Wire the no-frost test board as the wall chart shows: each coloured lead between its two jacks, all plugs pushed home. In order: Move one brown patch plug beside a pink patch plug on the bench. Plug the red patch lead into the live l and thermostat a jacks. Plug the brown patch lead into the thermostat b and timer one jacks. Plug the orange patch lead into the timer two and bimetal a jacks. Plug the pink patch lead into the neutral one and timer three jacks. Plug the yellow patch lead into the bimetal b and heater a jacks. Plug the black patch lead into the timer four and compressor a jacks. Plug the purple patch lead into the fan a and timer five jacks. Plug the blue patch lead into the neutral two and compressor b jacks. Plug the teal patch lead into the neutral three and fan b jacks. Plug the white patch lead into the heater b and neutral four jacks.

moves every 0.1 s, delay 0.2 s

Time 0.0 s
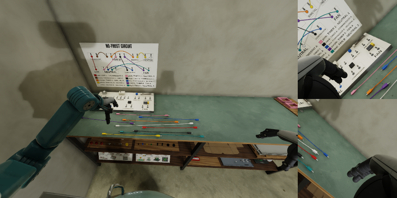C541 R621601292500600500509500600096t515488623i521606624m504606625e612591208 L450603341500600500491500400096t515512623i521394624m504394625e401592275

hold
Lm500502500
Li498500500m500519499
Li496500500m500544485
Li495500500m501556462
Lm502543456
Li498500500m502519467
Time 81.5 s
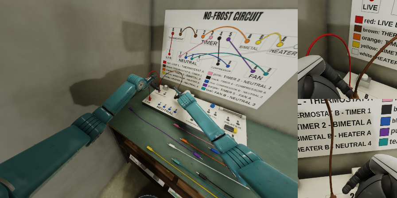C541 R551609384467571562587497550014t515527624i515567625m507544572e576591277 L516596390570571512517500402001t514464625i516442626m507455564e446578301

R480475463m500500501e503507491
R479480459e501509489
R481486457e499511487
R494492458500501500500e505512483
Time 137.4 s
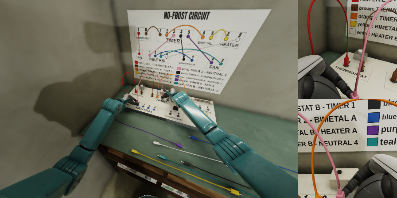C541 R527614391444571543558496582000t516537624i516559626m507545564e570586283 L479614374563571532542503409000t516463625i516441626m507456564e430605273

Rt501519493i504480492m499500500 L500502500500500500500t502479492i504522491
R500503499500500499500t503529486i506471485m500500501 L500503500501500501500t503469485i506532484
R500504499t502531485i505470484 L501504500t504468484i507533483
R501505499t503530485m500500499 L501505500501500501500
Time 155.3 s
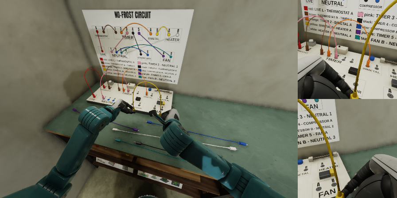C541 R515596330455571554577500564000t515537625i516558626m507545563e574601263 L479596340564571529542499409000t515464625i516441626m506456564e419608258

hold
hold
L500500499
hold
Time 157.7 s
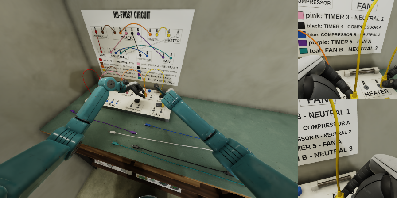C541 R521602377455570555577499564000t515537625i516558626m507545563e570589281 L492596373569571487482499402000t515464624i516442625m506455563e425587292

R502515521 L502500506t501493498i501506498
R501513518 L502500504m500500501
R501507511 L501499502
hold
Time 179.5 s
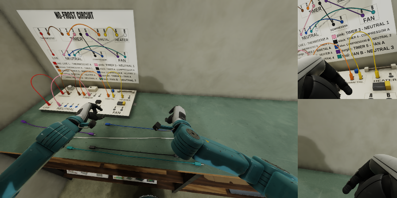C541 R526597332475581553553465578014t515526624i515567625m506543574e592592268 L438598336532580551544535417013t515473624i515433625m506457574e390596240

R535505501496501481500e519487498 L529504504499500520500
R533506501494502481500e515487499 L528506504497500520500
R531505502492502482500 L526506504495500519500
R529507502490502483500 L525506504493499518500
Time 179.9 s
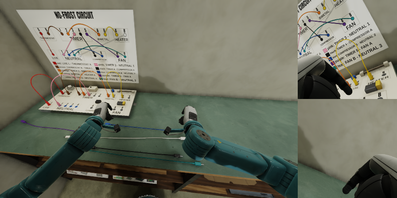C541 R545599332502586552540452578014t515526624i515567625m506543574e602586266 L452600338506585553530549418013t515473624i515433625m506457574e403603252

R526507502489501483500 L523506504492499518500
R524507502488501484500 L522507505491500518500
R521507502487501485500 L519507504489501517500
R519507502486500486500 L517507504488501517500
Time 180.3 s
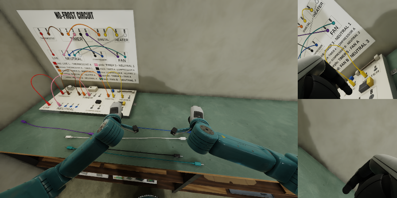C541 R556602332523588542531453582014t515526624i515567625m506543574e606582267 L460602340485587547519549415013t515473624i515433625m506457574e417606264

R517507502486500486500 L516507504488501516500
R517508502486500487500 L515508504488501516500e532499512
R514508502485499487500e499491510 L513508503487502515500e530499509
R512509502485498488500 L512509502487502515500
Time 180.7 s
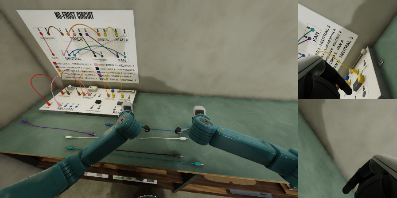C541 R567605332544587523521465591014t515526624i515567625m506543574e607579269 L468606341461586532506537407013t515473624i515433625m506457574e429604274

R509508502485498488500 L510509503487503515500
R508509502484498488500 L509509503486503514500
R508509502484497488500 L508509503486503514500
R507509502485497489500 L508509502487503513500
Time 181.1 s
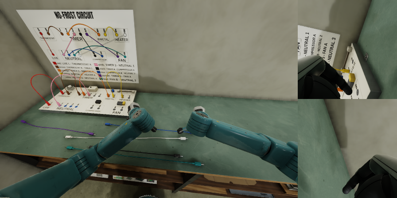C541 R573608332559580506514482597014t515526624i515567625m506543574e606576273 L472609341443580517497519402013t515473624i515433625m506457574e440602278

R504506501491498494500 L505506501492502508500
R501502500 L502502500497501503500
R500499500500500500500
hold
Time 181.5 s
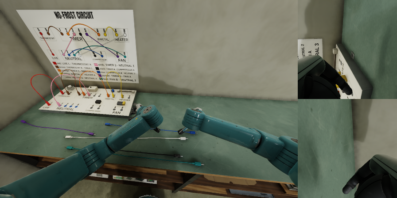C541 R576612332570571494509500600014t515526624i515567625m506543574e603574276 L475612342430571507491501400013t515473624i515433625m506457574e446599282

R500500500
B498501500
B490504500
B479509500
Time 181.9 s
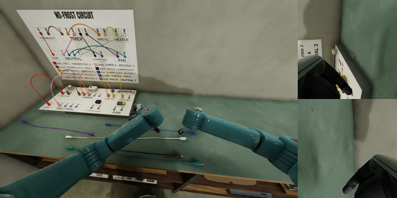C541 R576611332570571493509500600014t515526624i515567625m506543574e603574276 L475612342430571507491500400013t515473624i515433625m506457574e446599282

B468514500
B459518501
B452520501
B446523500
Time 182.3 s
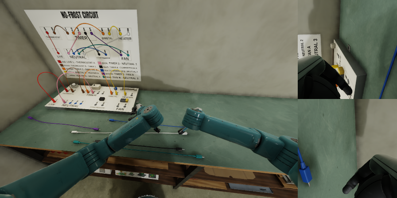C541 R576611332570571493509500600014t515526624i515567625m506543574e605574278 L475612342430571507491500400013t515473624i515433625m506457574e447599284

B442525500
B440525500
L499500500 B440525501
B443524501
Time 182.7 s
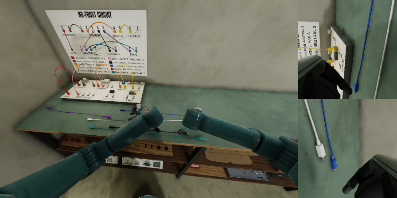C541 R576611332570571494509500600014t515526624i515567625m506543574e605574279 L475612342430571507491500400013t515473624i515433625m506457574e448599285

B448522500
B454520500
B462517500
B471512500
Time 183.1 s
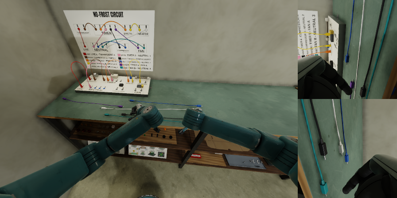C541 R576611333570571494509500600014t515526624i515567625m506543574e604574276 L475612342430571507491501400013t515473624i515433625m506457574e446599283

B481508500
hold
hold
hold
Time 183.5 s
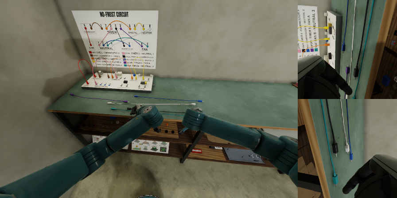C541 R576611333570571494509500600014t515526624i515567625m506543574e604574277 L475612342430571507491501400013t515473624i515433625m506457574e446599283

hold
hold
hold
hold
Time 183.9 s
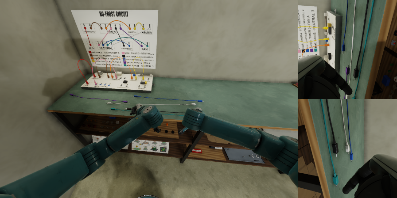C541 R576611332570571494509500600014t515526624i515567625m506543574e603574276 L475612342430571507491500400013t515473624i515433625m506457574e446599282

R495500514 L495500514
R490500527 L490500527
R487500535 L487500535
R487501535 L487500535
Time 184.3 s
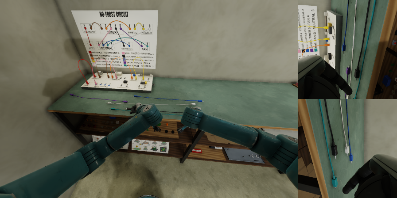C541 R575611336570571494509500600014t515526624i515567625m506543574e602574277 L473612346429571507491500400013t515473624i515433625m506457574e446598283

R488500534 L488500534
R488500533 L488500534
R487499534 L487500534500501500500
R488500532 L488500532
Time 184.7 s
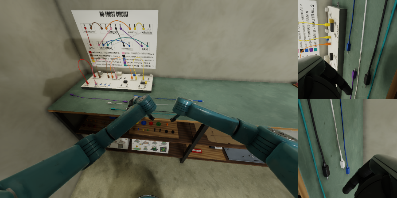C541 R570612350570571493510500600014t515526624i515567625m506543574e592573284 L468612360429571506491500400013t515473624i515433625m506457574e445594288

R492500521 L492500520
hold
hold
hold
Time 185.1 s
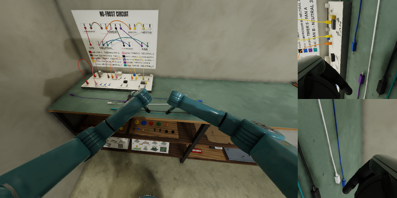C541 R566612361570571493510500600014t515526624i515567625m506543574e582571289 L464612370429571506491499400013t515473624i515433625m506457574e446589292

L500500500
R503507501t500502500i501498500 L502507501i500501500
R507518502t500507499i501493499m500500499e502503498 L505518502t500495499i501506499m500500499
R509526502t500501500i500499500m500501500 L507526502t500501500i500501500m500499500
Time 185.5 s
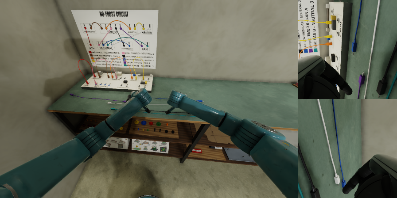C541 R566612361570571494509500600014t515526624i515567625m506543574e582572289 L464612370430571507490500400013t515473624i515433625m506457574e445589292

R509527502500499500500t500505499i500496499 L506527502t500497499i500504499
R505524501t499498500i499502500m500500501 L504523502t500501501i500500501m500500501
R502520501t500503499i500496499m500500499 L502519501t500498500i500502500
R500514500t501507498i501493498m500500497 L501514500t501493499i501507498m500500497
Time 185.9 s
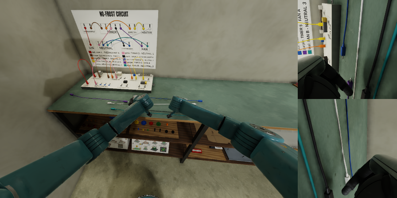C541 R569622362570571494509500600008t516531624i516564625m506544574e582574288 L466622371429570506491500400010t515471623i515436625m506456574e448590291

Rt501511497i502489497m500500497 Lt500499500i500501500m500499500
R500501500t500508498i501493498m500500497 Lt500501501i499498501m500500501
Rt499494502i498506502m500500502 Lt500503501m500500502
Rt500498501i499502501 Lt501498501i500503501
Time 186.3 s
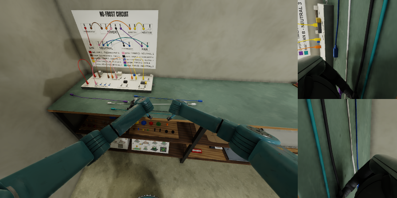C541 R569626362570571494508500600001t516535623i516558623m506544571e581576287 L467626371429570507490500400005t515468623i516439625m506456573e449591290

Rt501505499i501496499m500500501 L499501500t501497501i501506500
Rt501509498i501492498m500500497 Lt501496500i501507499
Rt501504499i501497499 Lt501494500i501508499
Ri500498500m500500497 Lt501494500
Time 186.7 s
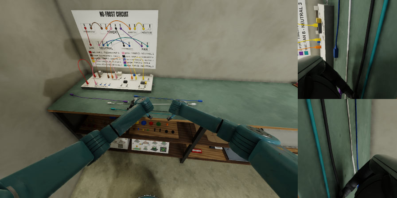C541 R569626362570571494508500600002t515535623i516559624m506544572e581576287 L467626371429571507490500400004t515467625i516440626m506456574e449591290

Ri500497500m500500497 Lt501495499i501504499
Rm500500497 Lt502488496i502511496m500500497
Rt500503499m500500497 Lt502482494i503517494
Rt500504500i501496499m500500497 Li503518494m500500497
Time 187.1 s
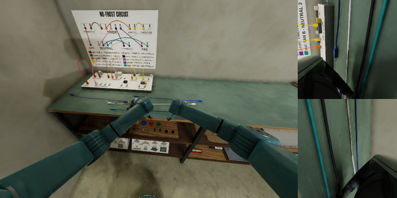C541 R569626362570571494508500600001t515535623i516559625m507544568e581576287 L467626371429571507490500400001t514466625i516442626m506456574e449591290

Rm500501498 Lm500500497
Rt500505499 Lm500500497
Rt501506498i501495498m500501499 Lm500500497
Rt501508498i501493498m500500498 Lt503483494m500500497
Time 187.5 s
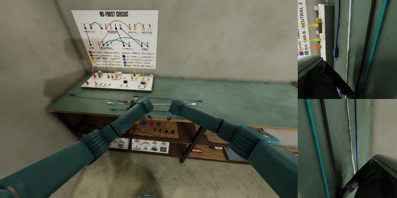C541 R569626362570571494508500600002t515535624i516559625m507544565e581576287 L467626371429571507490500400000t514465625i516443626m506456570e449591290

R500499500500500501500t500509497i501491497 L499500500499500499500
R499489498500500507500t500507498i501492498 L499490498498500492500m500500497
R499477496501501514500t500508497i501492497 L499478497498499485500
R498470494502501519500t501509497i502491497 L500470495499499482500t502487496i501513495m500500497e484500501
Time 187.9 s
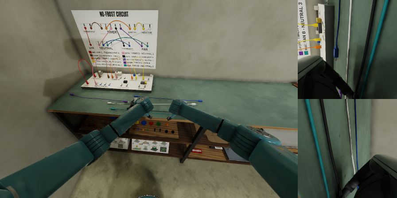C541 R569626362569572494508500600001t515536624i516558625m507545563e582576287 L467626371431572506490500400000t514464625i516443626m506456567e449591290

R497471491502501520500t501511497i502489496 L500470493498499481500t502486496i502514495
R495473488502502519500t502512496i502488496 L500473491498498481500t502484495i502516494m500499498
R494476486501502518500e522495490 L500476489498497481500t503483494i503517493e487501499
R493478483501502518500t502512496 L500478488499497482500m500499499e484499500
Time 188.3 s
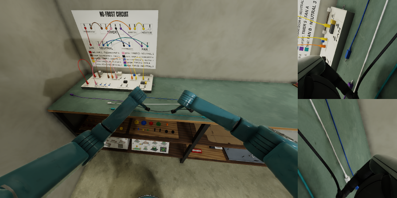C541 R567615359548587496510500600000t515536624i516558625m507545563e591574284 L468615369452587504491500400000t514465625i516443626m506456564e443592290

R493480482502503519500 L500480487499497482500e482499500
R491483480502503519500 L502483485499497481500e482500499
R490484479502503518500 L503485484499496481500t503484495i503515495e483502497
R488486478502504518500 L503486484499495482500t503483494i503517494e485503495
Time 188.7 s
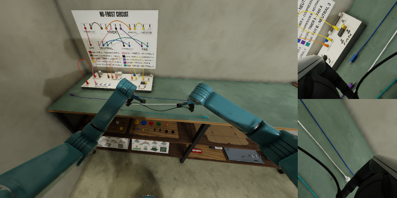C541 R563606352523597497513500599000t515536624i516558625m507545563e600573280 L469607363476597501496500400000t514465625i516444626m506455563e437592290

R487488478503504518500 L504487483499495482500e491506492
R486490478503504518500 L506489483500495482500t502487496i501513495
R484491479503504518500 L508491483500495482500t502489497i501511496
R483492480503505518500 L509493483501494482500t502491498i501509497e498512486
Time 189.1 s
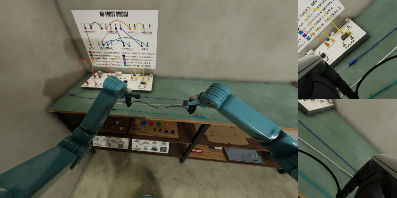C541 R557601343498600501518499598000t515536624i516558625m507545563e606575273 L472601356503600500502500400000t514464625i516443626m506455563e431594288

R482494481504505518500 L510495484501494482500m500500501e494511486
R481496482504506517500 L511496484501493482500e496512484
R480497483505506517500 L513496485502493482500t502490497e497512482
R479498485505506517500 L515498485503493483500e496512481
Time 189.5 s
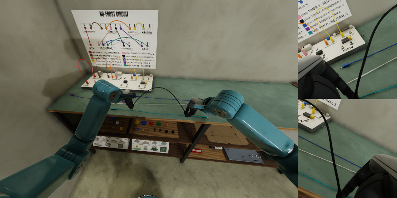C541 R549597334472596507525500597000t515536624i516558625m507545563e609580266 L476598350528596503511500401001t514465625i516443626m507455563e430599282

R478499487505506516500 L516499486503493483500e500513479
R477500491505506516500 L518500487503492483500e501513478
R477501493506506516500 L519500489504492483500e500511478
R477501496507507516500 L521502489504492484500e498510478
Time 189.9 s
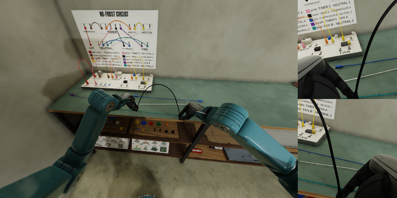C541 R539596329452586517534500594000t515536624i516558625m507545563e608587259 L484596344550586511521500402001t514465625i516443626m507455564e429604274

R478501498506507515500 L520502490504492485500e499509480
R485501499504504509500 L513501494503495490500e500506487
Le500503495
R499501500500500501500 L501500500
